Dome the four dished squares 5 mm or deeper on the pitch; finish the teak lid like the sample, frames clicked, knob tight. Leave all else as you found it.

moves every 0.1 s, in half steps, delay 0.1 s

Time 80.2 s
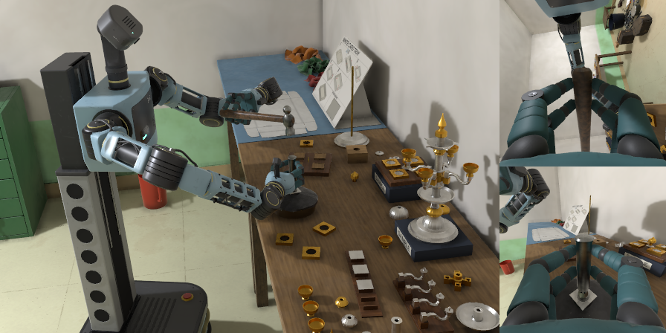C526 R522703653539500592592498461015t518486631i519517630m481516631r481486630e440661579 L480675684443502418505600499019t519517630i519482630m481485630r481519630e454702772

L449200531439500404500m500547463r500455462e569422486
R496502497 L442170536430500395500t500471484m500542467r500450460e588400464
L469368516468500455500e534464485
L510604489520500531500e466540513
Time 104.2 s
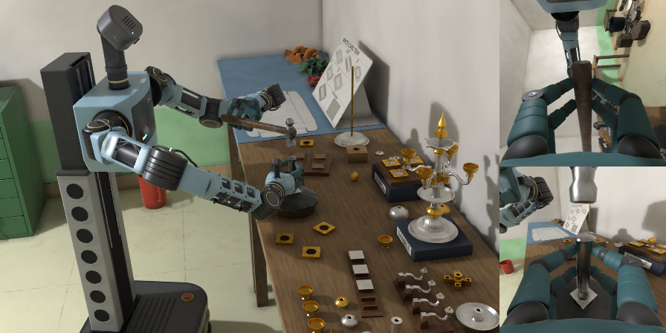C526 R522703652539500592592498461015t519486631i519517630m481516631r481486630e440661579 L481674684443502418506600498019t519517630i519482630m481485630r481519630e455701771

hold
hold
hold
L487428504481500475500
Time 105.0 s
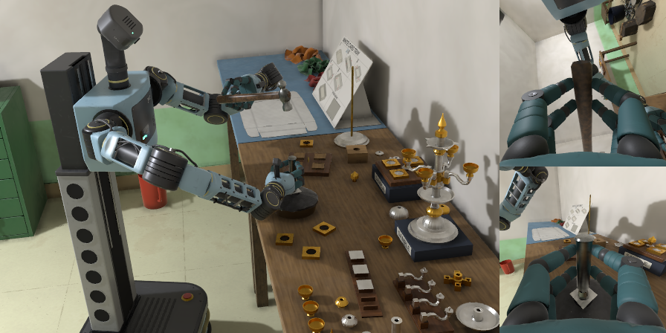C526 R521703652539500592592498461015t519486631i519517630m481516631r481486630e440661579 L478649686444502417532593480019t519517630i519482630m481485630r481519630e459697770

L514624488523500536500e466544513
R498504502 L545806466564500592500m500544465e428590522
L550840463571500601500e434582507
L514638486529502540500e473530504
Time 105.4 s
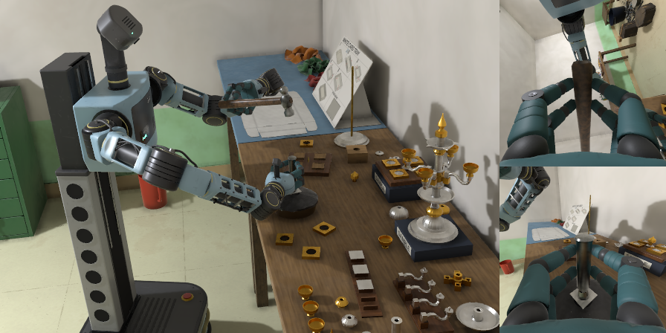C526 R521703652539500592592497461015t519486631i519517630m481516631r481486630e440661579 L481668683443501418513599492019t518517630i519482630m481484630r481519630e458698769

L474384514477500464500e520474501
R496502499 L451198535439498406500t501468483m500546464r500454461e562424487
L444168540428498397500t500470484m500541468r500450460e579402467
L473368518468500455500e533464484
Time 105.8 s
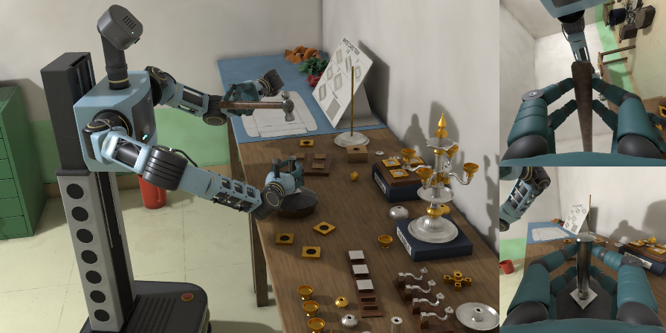C526 R521703652539500592592498461015t519486631i519517630m481516631r481486630e440661579 L479653685444502417528594482019t519517630i519482630m481486630r481520630e458698769

L510606489520500531500e470538512
L545798466562500590500t500469483m500544466e430588522
L549836465571500601500e434580507
L514638488529502538500e473530504
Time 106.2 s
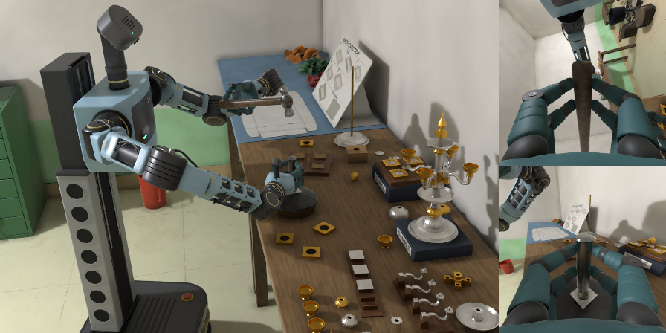C526 R521703652539500592592497461015t519486631i519517630m481516631r481486630e440661579 L481668683444501417513599492019t518517630i519482630m481484630r481518630e458698769

L474384514475500462500e520474501
L451198535439498406500m500546464r500454461e562424487
L444168540428500397500t500470484m500542467r500451459e579402467
L471366518468500455500e533462484
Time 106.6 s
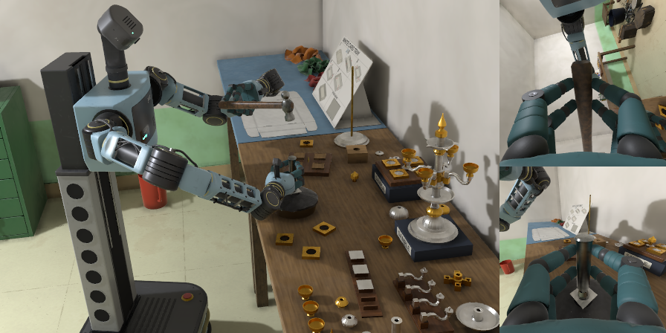C526 R521703652539500592592498461015t519486631i519517630m481516631r481486630e440661579 L479653685444502417529594483019t519517630i519482630m481486630r481520630e458698769

L510606489520500531500i500547461r500450458e470538512
L545798466562500590500m500544465r500453460e428590522
L549836465571500601500e434582507
L514638488529500540500e473532504
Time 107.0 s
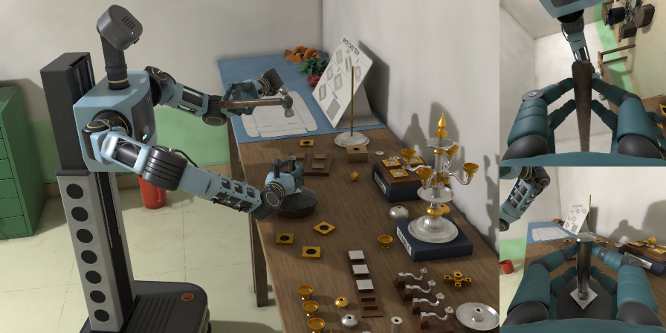C526 R521703652539500592592497461015t519486631i519517630m481516631r481486630e440661579 L481668683443502418513599493019t518517630i519482630m481484630r481518630e458698769

L474384514475500464500e520474501
L451198535437498406500t501468483i500546462m500546464r500455462e564422487
L444168540428500395500t500470483i500547461m500541468r500450460e581400467
L471366518468500455500e533462484
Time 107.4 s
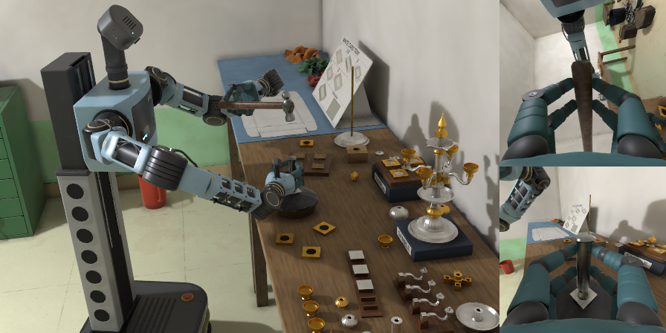C526 R521703652539500592592498461015t519486631i519517630m481516631r481486630e440661579 L479653685444502417528594483019t519517630i519482630m481486629r481520630e458698770

L510606489520500531500e470538512
L545798466562500590500t500469483i500546462m500544466e428588522
L549838465571500601500e434580507
L514638488529502540500e473530504
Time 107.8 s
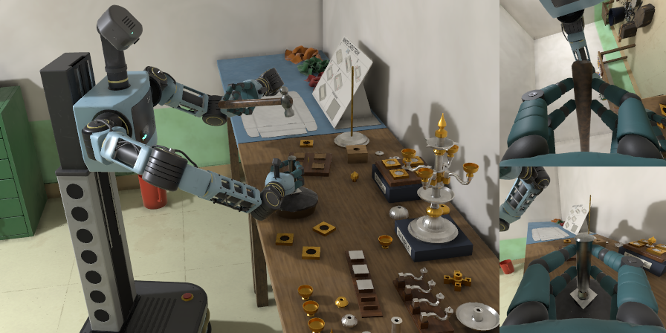C526 R521703652539500592592497461015t519486631i519517630m481516631r481486630e440661579 L481668683444502417513599493019t518517630i519482630m481484630r481518630e458698769

L476414511484500473500e514482504
L476382515479500463500m500547464r500455462e517476506
L492478503497500492500t500470484i500547461m500542467r500451460e504494503
L505554495510500514500m500544466r500452460
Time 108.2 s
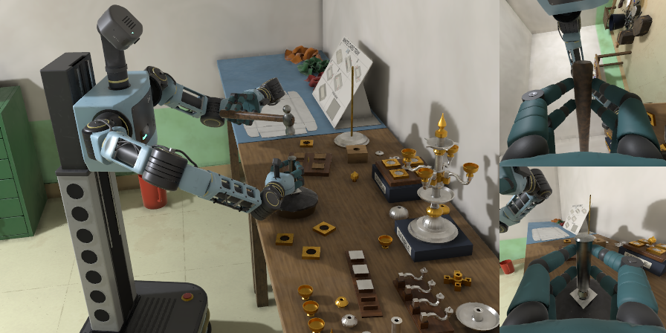C526 R521703652539500592592498461015t519486631i519517630m481516631r481486630e440661579 L480668684443502418513599494019t518517630i519482630m481484630r481518630e456700770

L507548495
hold
L498502500498500498500
hold
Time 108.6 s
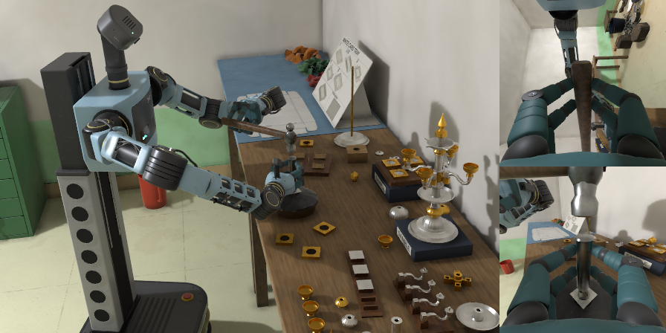C526 R521703652539500592592498461015t519486631i519517630m481516631r481486630e440661579 L481676683443502418505600499019t518517630i519482630m481485630r481519630e455701771

hold
L488430510481500477500
Rt499528484i501457469m501456466r501542467 L477354521464500453500
L463260531442500423500e555438480
L457242532437500416500e568418465
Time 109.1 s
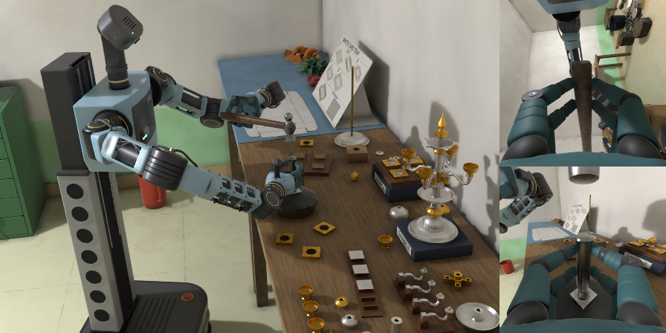C526 R521703652539500592592498461015t519486631i519517630m481516631r481486630e440661579 L480666684443501418514599492019t519517630i519482630m481485630r481519630e456700770

L480404511474500468500e524472487
L514624486523500536500e466542513
L546806464564500592500e428590524
L547840464571500601500e434580507
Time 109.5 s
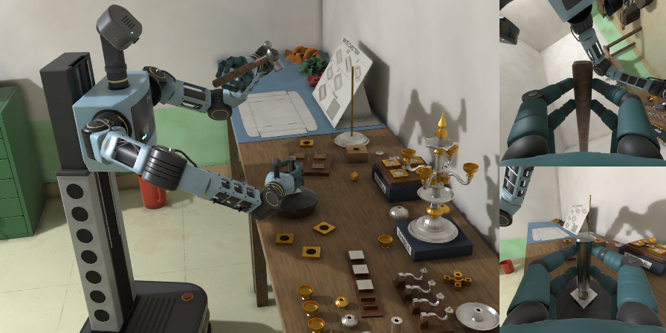C526 R521703652539500592592497461015t518486631i519517630m481516631r481486630e440661579 L477646686444501417536590476019t518517630i519482630m481484630r481518630e461694768

L512638488529502540500e473530504
L474384514477500462500e520474501
L451198533439498406500t501469483i500546462m500547463r500455461e564424487
L446168539428498397500m500542467r500450459e581402467
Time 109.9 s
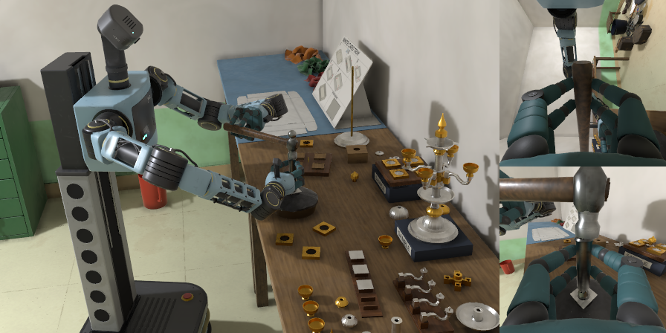C526 R521703652539500592592498461015t518486631i519517630m481516631r481486630e440661579 L482676683443500418505600497019t518517630i519482630m481486630r481520631e454702770

L473368518468500455500e533464484
L509606491520502531500e468538512
L543798468562500590500m500544465e428588522
L547836464571500601500e434580507
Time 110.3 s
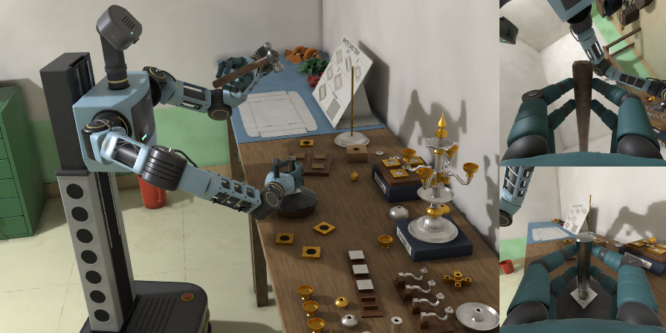C526 R521703652539500592592497461015t518486631i519517630m481516631r481486630e440661579 L477646686444502417536590477019t519517630i519482630m481484630r481518630e461694768

L514638486529500540500e473532504
L476384515475500462500e520476499
L453198534439498406500m500547464r500455461e564424487
R496500499 L446168541428500397500t500470484m500542467r500451459e581402467
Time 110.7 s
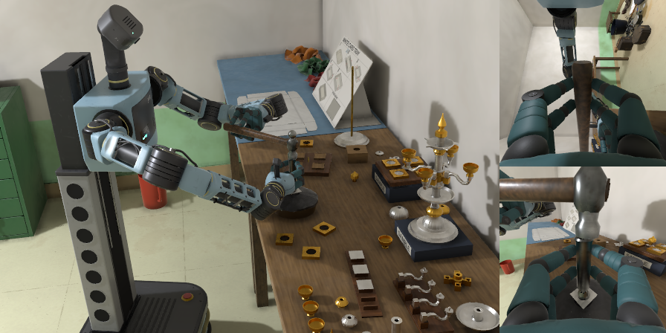C526 R521703652539500592592498461015t518486631i519517630m481516631r481486630e440661579 L482676683443500418505600497019t519517630i519482630m481486630r481520631e454702770

L471366518468500455500e533462484
L510606489520500531500e468538512
R498502502 L543798466562500590500e428588522
L547836464571500601500e434580507
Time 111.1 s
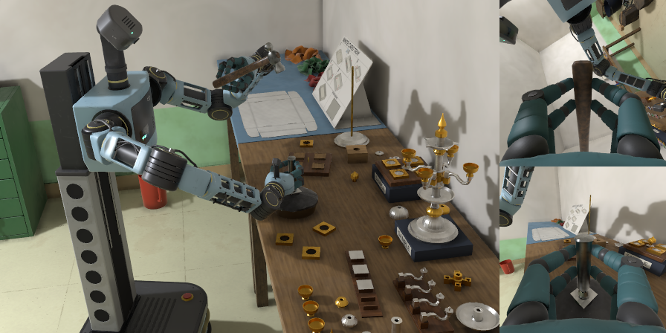C526 R521703652539500592592497461015t518486631i519517630m481516631r481486630e440661579 L477646686444502417536590477019t519517630i519482630m481484630r481518630e461694768

R498504500 L512636488529502538500e473530504
L474382514475500462500e520474501
R496502499 L451198535439498406500t501469483m500547464r500455462e564424487
L448170541428500397500t500471484m500542467r500451460e581402467
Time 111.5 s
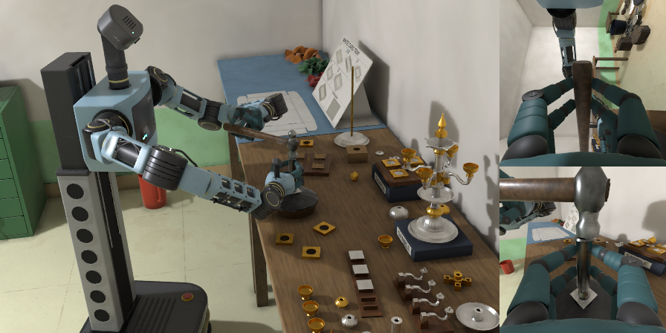C526 R521703652539500592592498461015t518486631i519517630m481516631r481486630e440661579 L482676683443501418505600497019t519517630i519482630m481486630r481520630e455702770

R498500500 L473368518468500457500e533464484
L510606489520500531500i500547461r500450459e468538512
R498502502 L543798466562500590500t500469483m500544465r500452460e428588522
L547836464571500601500e434580507
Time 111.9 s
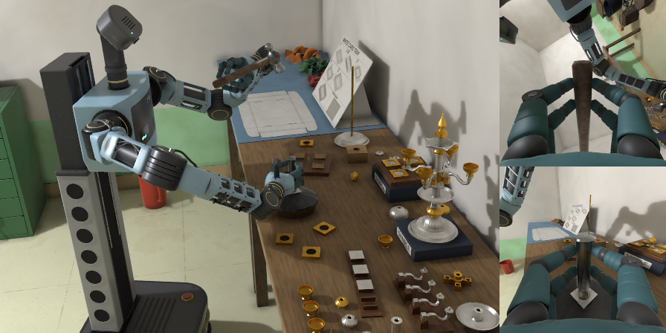C526 R521703652539500592592497461015t518486631i519517630m481516631r481486630e440661579 L477646686444502417536591478019t519517630i519482630m481484630r481518630e461694768

R498504500 L512636488529500540500e473530504
L474382514475500462500e520474501
R496502499 L453198534437498406500i500546462m500547464r500455462e564424487
L448168539428500397500t500471484i500548461m500542467r500451460e581402467
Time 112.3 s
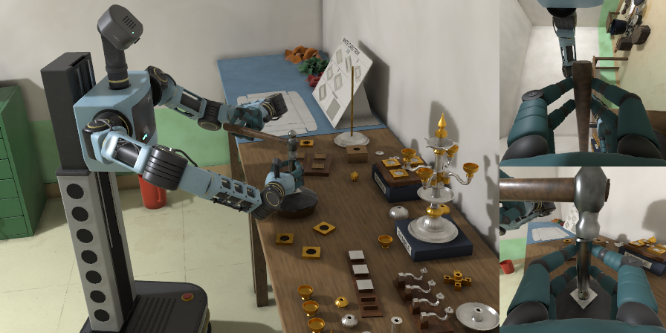C526 R521703652539500592592498461015t518486631i519517630m481516631r481486630e440661579 L482676683443501418505600498019t519516630i519481630m481486630r481520630e454702770

R498500500 L473366518468500455500e533464484
L510606489520502531500t499470484r500451459e470538512
R498502502 L541798467562500590500m500544465r500452460e428588522
L547836464571500601500e434580507
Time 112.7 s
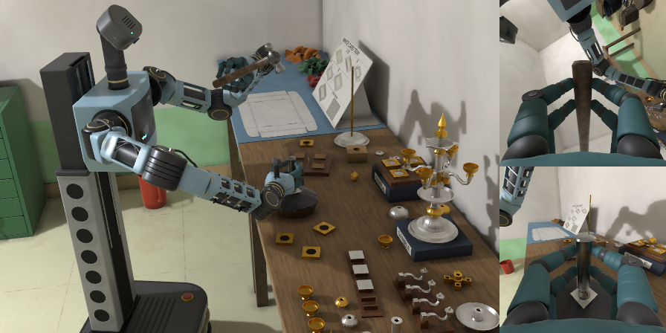C526 R521703652539500592592497461015t518486631i519517630m481516631r481486630e440661579 L477646686444502417536590478019t519517630i519482630m481484630r481518630e461694768

R498502500 L512636488529500538500e471532504
L476384515475500462500e520476501
L453198536437498406500t501468483i500546462m500547464r500455462e564424487
L446168541428500397500t500470483i500547461m500541467r500450459e581402467
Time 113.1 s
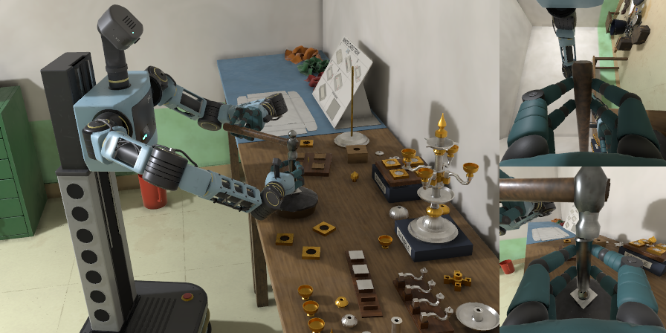C526 R521703652539500592592498461015t518486631i519517630m481516631r481486630e440661579 L482676683443501418505600498019t519517630i519482630m481486630r481520631e454702770

L471366518468502455500e533462484
L510606489520502531500e470538512
L543798466562500590500i500546462m500544466e428588522
R500504502 L547836464571500601500e434582507
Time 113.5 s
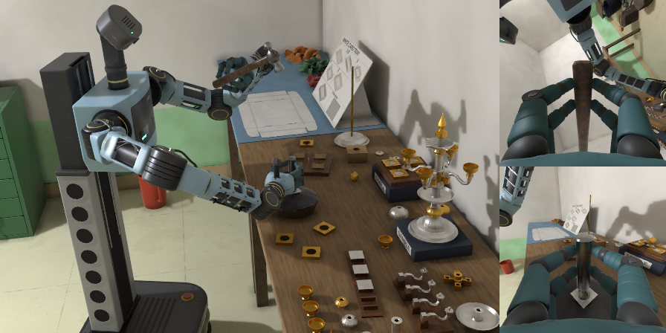C526 R521703652539500592592497461015t518486631i519517630m481516631r481486630e440661579 L477646686444502417536590477019t518517630i519483630m481484630r481518630e461694768

R498504500 L512636488529500540500e471532506
L478414511484500473500e512482504
R496502499 L478386513479498465500m500547464r500455462e517476506
L493482503499500492500t500470484m500543467r500451460e504494503
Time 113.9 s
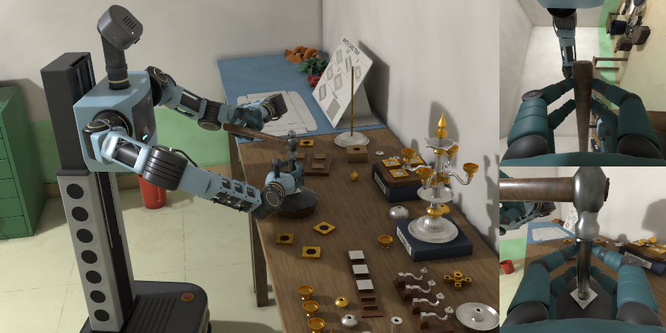C526 R521703652539500592592498461015t518486631i519517630m481516631r481486630e440661579 L482677683443501418504600498019t519517630i519482630m481485630r481519630e454702770

L505558495512500514500e490514501
L507550495e492510499
L500518498501500504500e496504497
Le498500498
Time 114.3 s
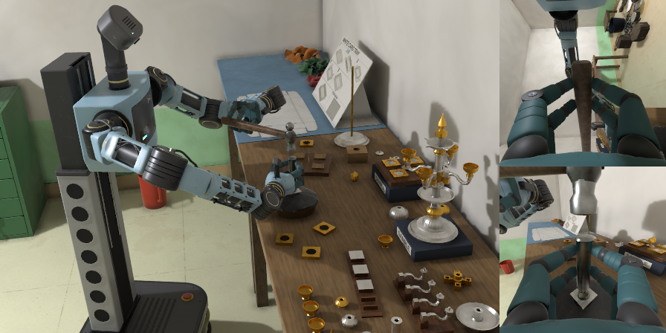C526 R521703652539500592592498461015t518486631i519517630m481516631r481486630e440661579 L481676683443502418505600500019t519517630i519482630m481485630r481519630e454702771

L498498502496500497500
R498500500
R498502500
L493460505488500484500
